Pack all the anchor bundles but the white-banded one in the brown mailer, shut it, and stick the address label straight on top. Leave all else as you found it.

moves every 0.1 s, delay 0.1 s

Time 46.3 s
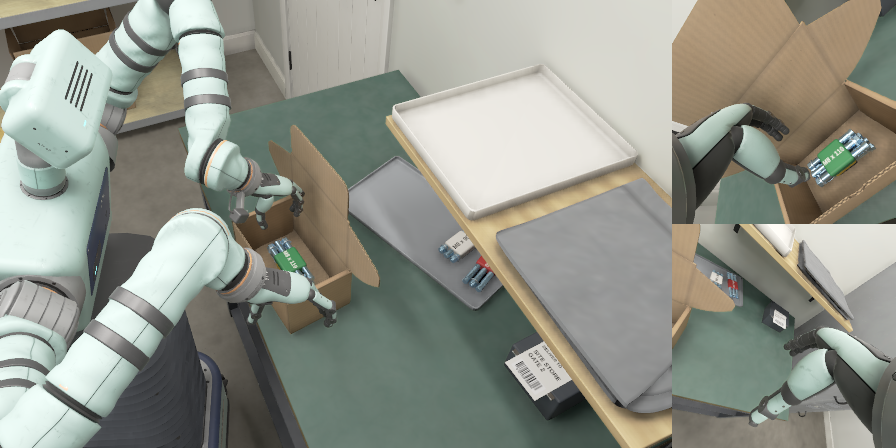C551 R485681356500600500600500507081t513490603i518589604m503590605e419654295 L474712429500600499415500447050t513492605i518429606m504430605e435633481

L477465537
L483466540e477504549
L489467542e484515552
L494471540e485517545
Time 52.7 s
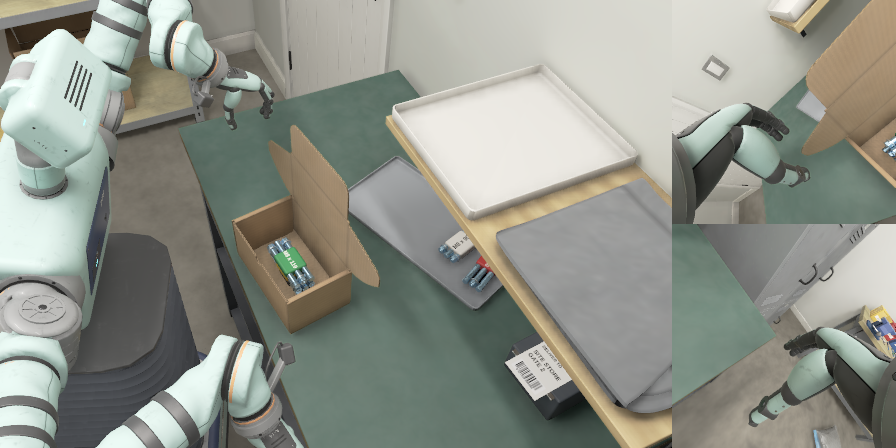C551 R485723321499600508561507421081t513490603i518589604m503590605e415673286 L461685460500600500415500447050t513492605i518429606m504430605e414636518

B498488519
B497483528
B497478537
B496473545
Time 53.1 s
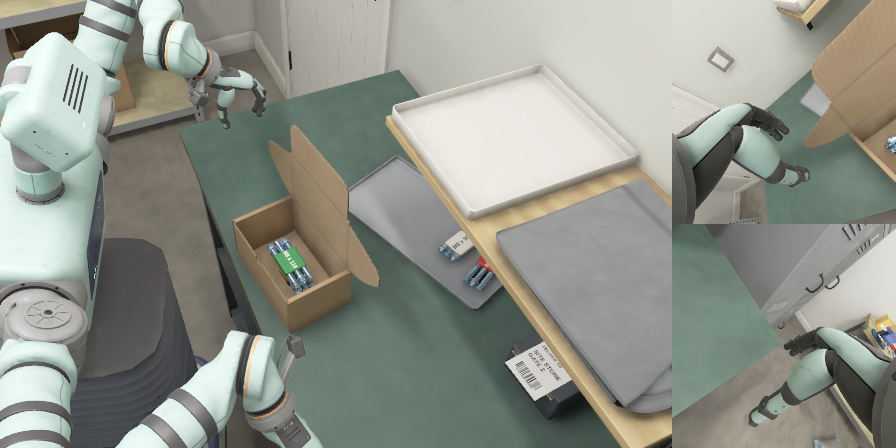C551 R491723324498600508566507425081t513490603i518589604m503590605e422673285 L457685461500600500419500441050t513492605i518429606m504430605e408636516

B496468553
B495464560
B495460565
B495458570
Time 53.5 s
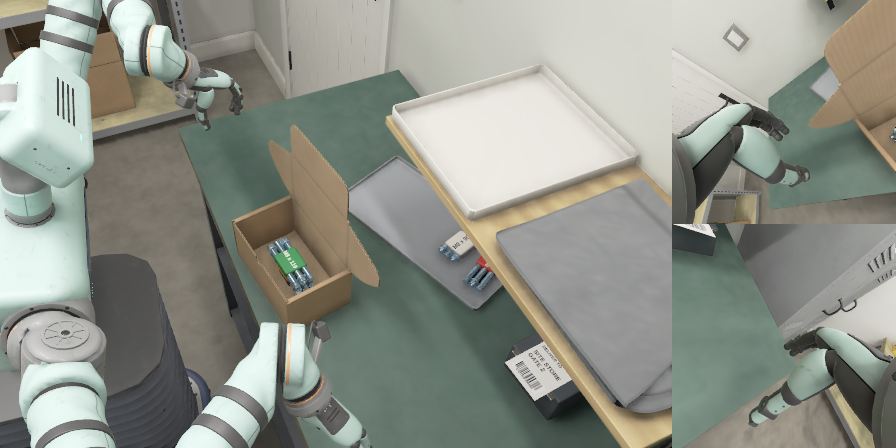C551 R504723332497600507578507438081t513490603i518589604m503590605e441673281 L447685461500600500431500428050t513492605i518429606m504430605e390636507

B495456574
B495454576
B495453578
B495452579
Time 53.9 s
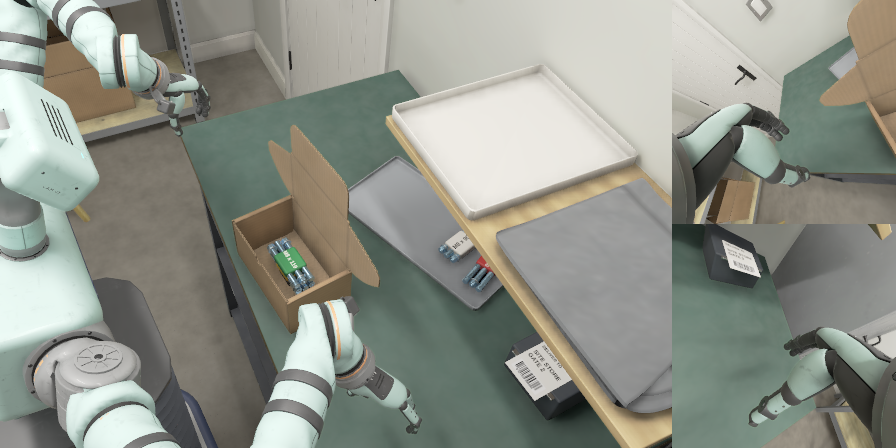C551 R518723343495600506589507455081t513490603i518589604m503590605e470673282 L436685458500600500447500416050t513492605i518429606m504430605e369636490

R499499500 B495453577
B495455575
B495457572
B495459568
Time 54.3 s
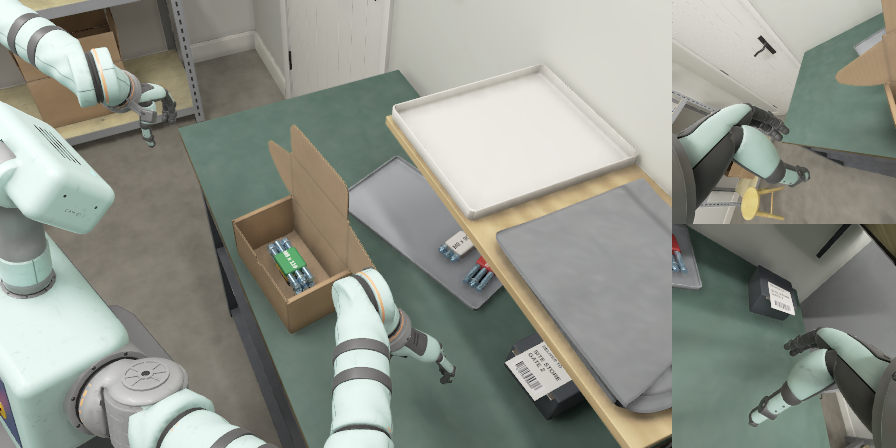C551 R532723362494600505598507480081t513490603i518589604m503590605e499673289 L422685451500600500471500404050t513492605i518429606m504430605e350636467

B496462563
B496466556
B496470549
B496475542
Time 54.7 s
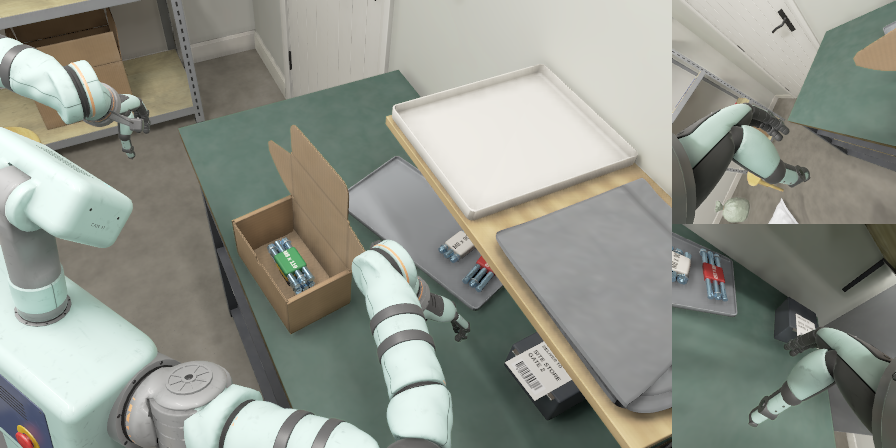C551 R538724378493600504600507499081t513490603i518589604m503590605e520673300 L414685445500600500490500401050t513492605i518429606m504430605e340636445

B497480534
B498486524
B499491515
hold
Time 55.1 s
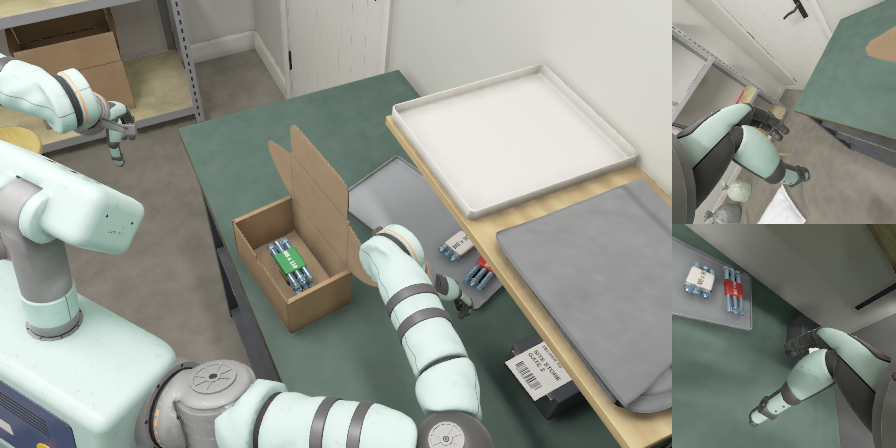C551 R540723386493600503599507509081t513490603i518589604m503590605e531673308 L410685441500600500499500400050t513492605i518429606m504430605e336637433

hold
hold
hold
hold
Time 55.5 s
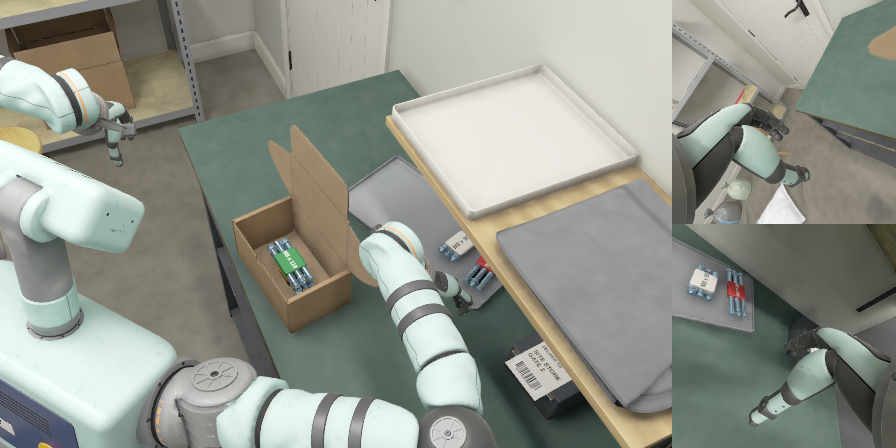C551 R540723387493600503599507509081t513490603i518589604m503590605e532673309 L410685441500600500500500400050t513492605i518429606m504430605e336636432

hold
hold
hold
hold
R502499508500502498500t500505501i500495501m500494500
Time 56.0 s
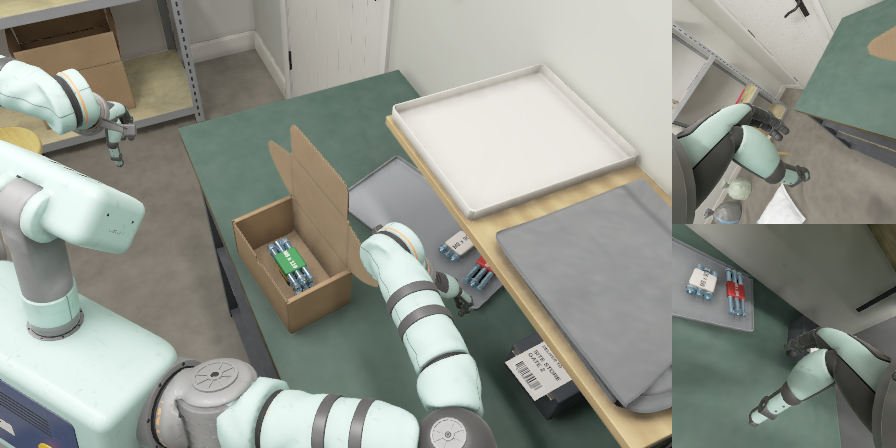C551 R540723387493600503599507509081t513490603i518589604m503590605e532673309 L410685441500600500500500400050t513492605i518429606m504430605e336636432

R508501517500504497500t500511501i500489501m500489500
R516506525502505495500t500511501i500488501m500488500
R524510528505505492500t500512500i500489500m500488500
R530514522510503492500t500503500i500499500m500499500
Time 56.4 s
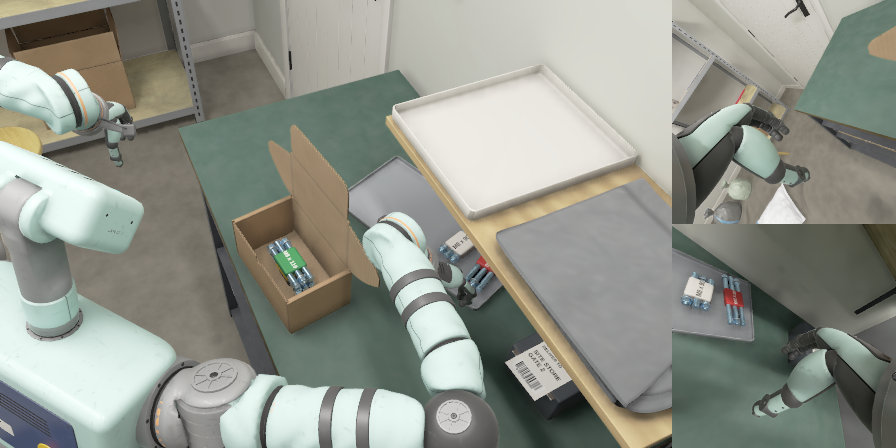C551 R543724392496600504600504505072t513497605i518581606m503582605e535676317 L410685441500600500500500400050t513492605i518429606m504430605e336636432

R534517515513502491500t500514500i500492500m500495500
R536516512515502491500t500504500i500497500m500496500
R535513514515504491500t500503500
R531508522512508490500t500506500i500496500m500497500
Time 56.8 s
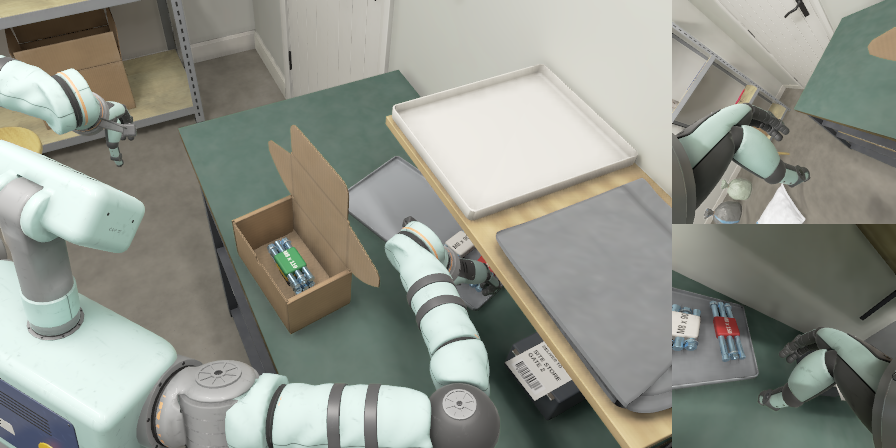C551 R560732403509597521600491499050t513510605i518571606m503573605e537682319 L410685441500600500500500400050t513492605i518429606m504430605e336636432

R528505531508511490500t501519497i500488499m500494499
R526507537507512490500t500503500i500498500m500498500
R524510538507513491500t500493500i500503500m500501500e500524548
R519511533506515496500m500502500
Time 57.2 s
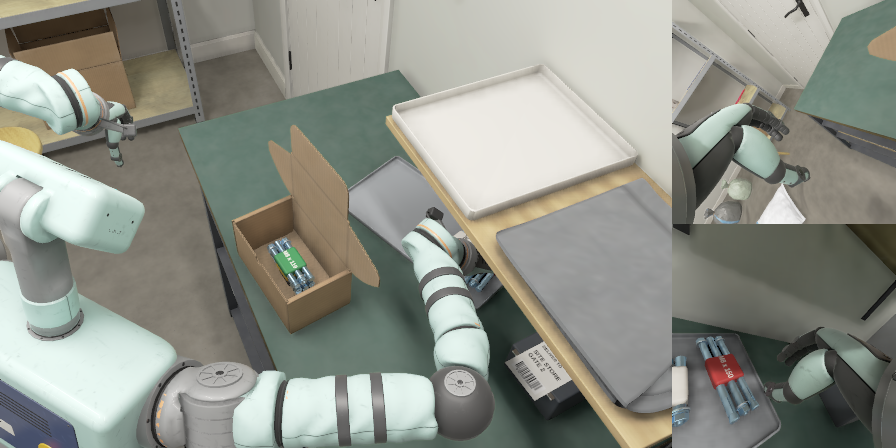C551 R574736417526591532596479482033t513520604i518564605m504568605e538691332 L410685441500600500500500400050t513492605i518429606m504430605e336636432

R513509526504515500500m500501500
R507506518502515504500
R501503512501515507500i500501500
R498500508500514509500
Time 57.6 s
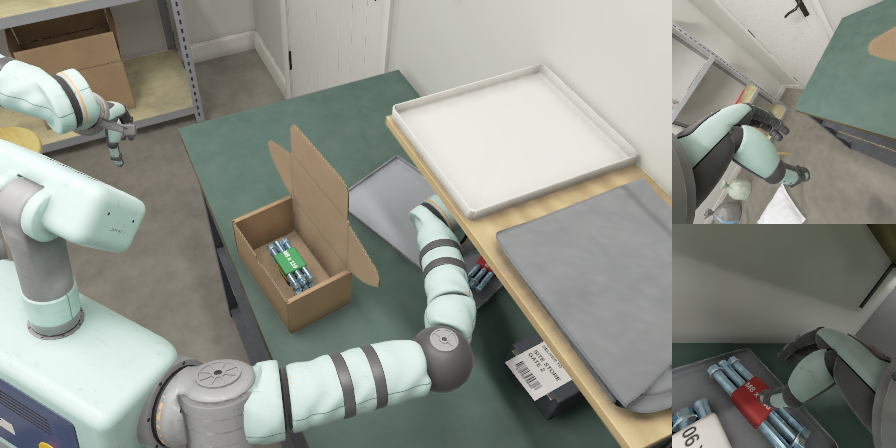C551 R581741429533590530589481459048t513509605i518569606m504570605e535698351 L410685441500600500500500400050t513492605i518429606m504430605e336636432

R496499505500512510500
R495499504501511510500
R495498502501509509500
R496497501500506506500
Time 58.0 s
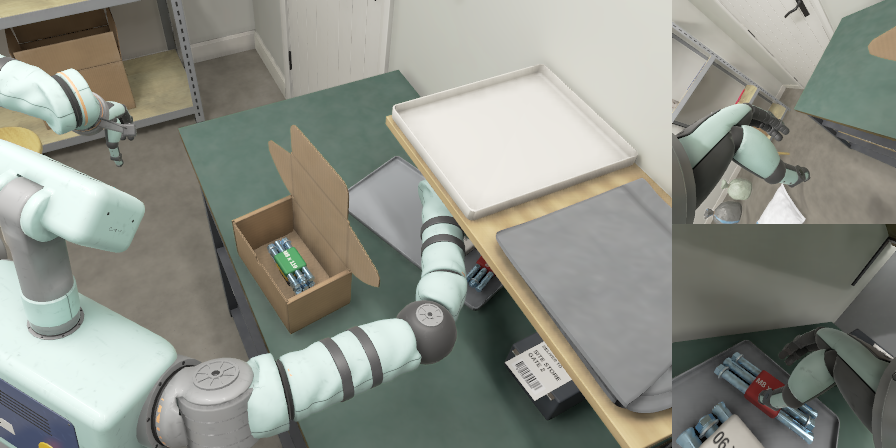C551 R579742432524594524581494442049t513509605i518570606m504570605e531699362 L410685441500600500500500400050t513492605i518429606m504430605e336636432

R498498500500504503500
hold
hold
R499497499500500500500
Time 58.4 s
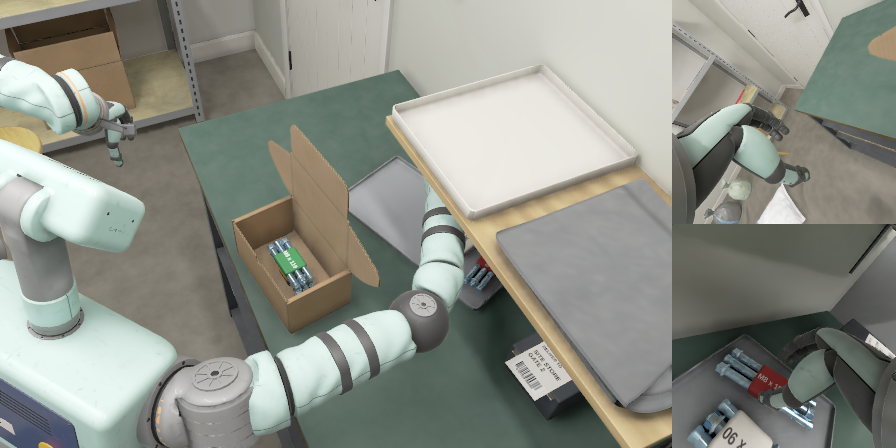C551 R578742432520595523578499437049t513509605i518570606m504570605e530699365 L410685441500600500500500400050t513492605i518429606m504430605e336636432

hold
R498502498
R497508497
R497513497
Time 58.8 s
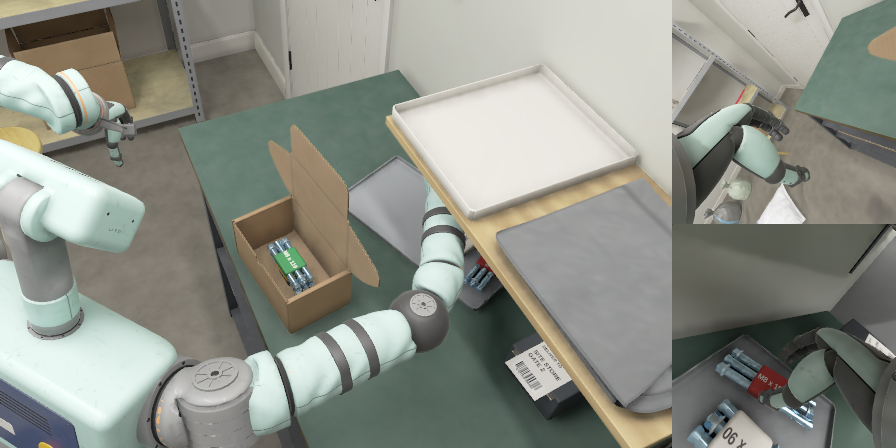C551 R578743432520595523578499437049t513509605i518570606m504570605e530699365 L410685441500600500500500400050t513492605i518429606m504430605e336636432

R498516498
R498514499
R498509499
R499504499
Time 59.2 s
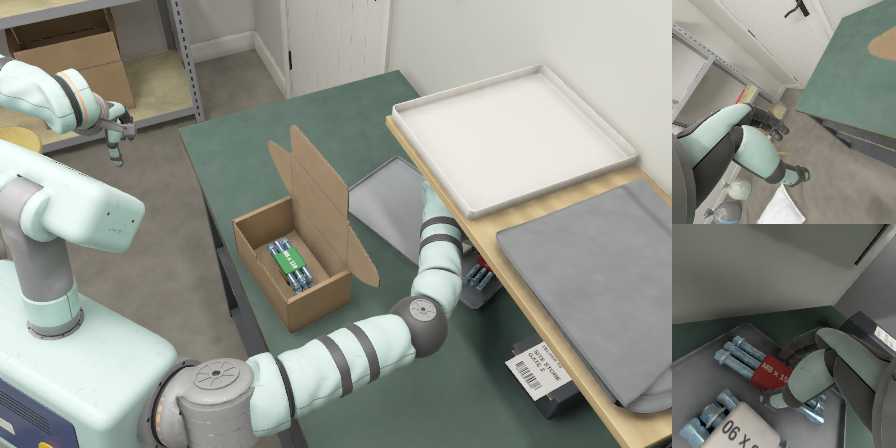C551 R578749432520595522578499437049t513509605i518570606m504570605e530703365 L410685441500600500500500400050t513492605i518429606m504430605e336636432

R499500499
hold
hold
Rt500503500i500498500m500498501
Rt500509500i500492500m500492501
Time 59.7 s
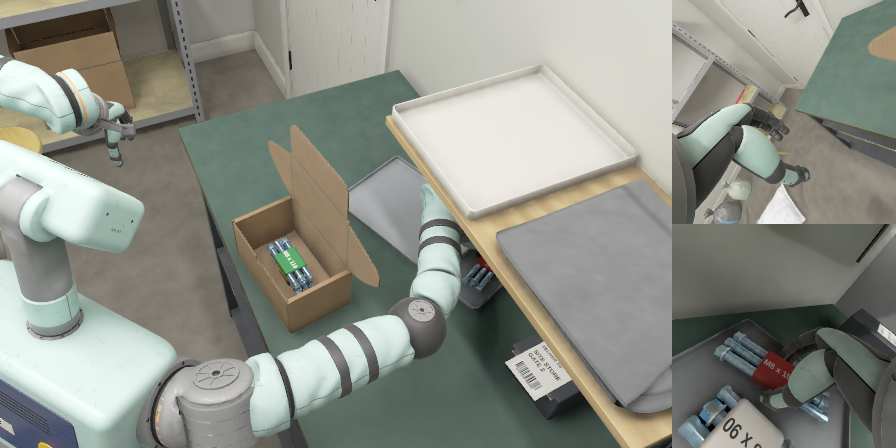C551 R578751432520595522578499437049t513509605i518570606m504570605e529703365 L410685441500600500500500400050t513492605i518429606m504430605e336636432

Rt500512500i500488500m500488500
Rt500511500i500489500m500488500
Rt501511498i500494499m500499499
Rt502525494i499487497m500496498
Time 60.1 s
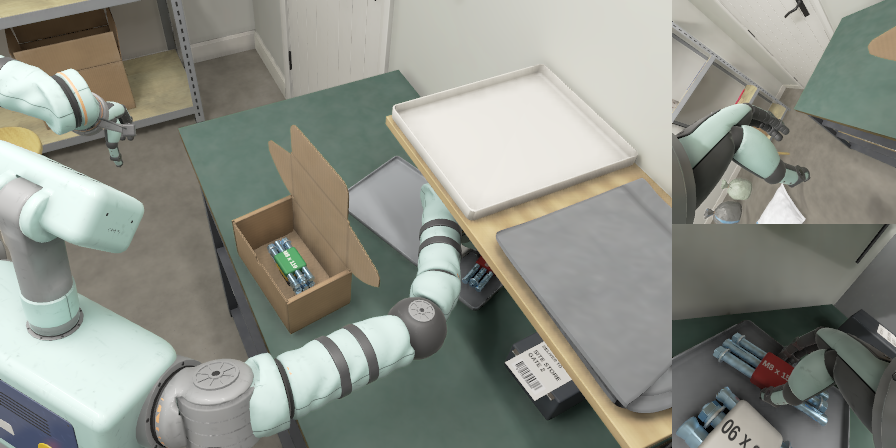C551 R578751431520595522578498437040t513512605i518564606m504564606e529703365 L410685441500600500500500400050t513492605i518429606m504430605e336636432

Rt503535488i499480494m500492497
R499500499t503533489
Rt503534488i499475493m500487497
hold
Ri500475493
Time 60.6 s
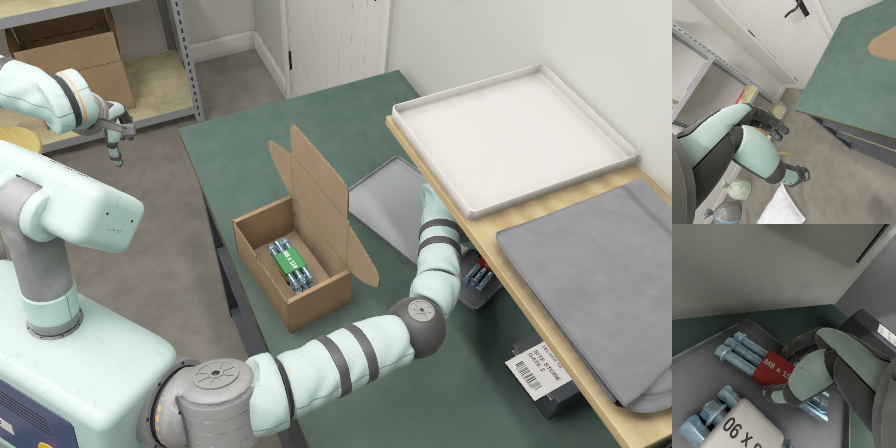C551 R578751432520595522578499437038t513515605i517565606m504566605e529703365 L410685441500600500500500400050t513492605i518429606m504430605e336636432

R499498499
R499489499
R499480498t502531490i499477494m500488497
R495476490499495499500t503532489i499477493m500487497
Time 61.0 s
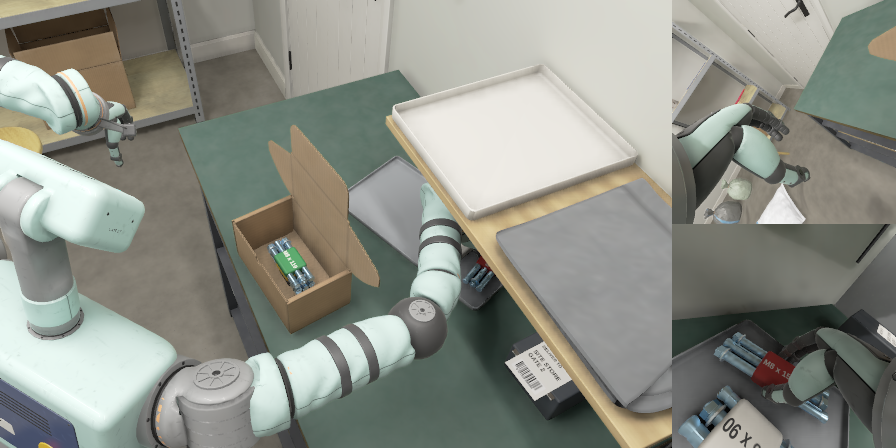C551 R578750432520595522578499437038t513515605i518565606m504566605e530703365 L410685441500600500500500400050t513492605i518429606m504430605e336636432

R490478480498489497500t503534488i499475493
R487485474498485496500e514488461
R485493471498483497500i499476493
R484496470497483498500
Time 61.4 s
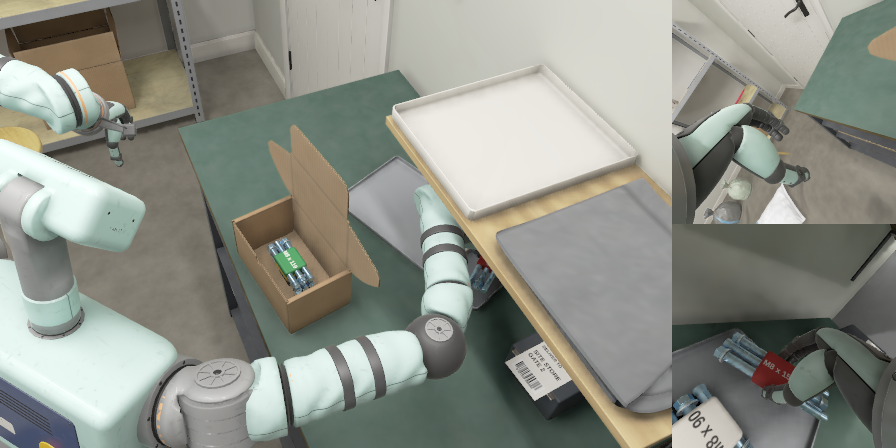C551 R575742425520595523586494449038t512515605i519565606m504565606e535698352 L410685441500600500500500400050t513492605i518429606m504430605e336636431

R482496470497483499500
R478494470498482502500
R475491471497482505500
R472489472496484508500
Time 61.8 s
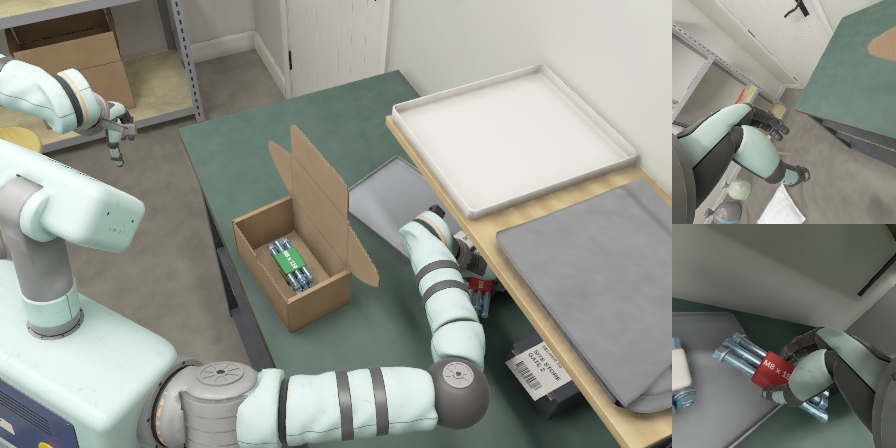C551 R567741412515596525596492474038t512515605i519565606m504566606e538692332 L410685441500600500500500400050t513492605i518429606m504430605e336636432

R471487474496486510500
R469486476495488513500t505534488m500487496
R467485478495489514500
R465483477495489514500
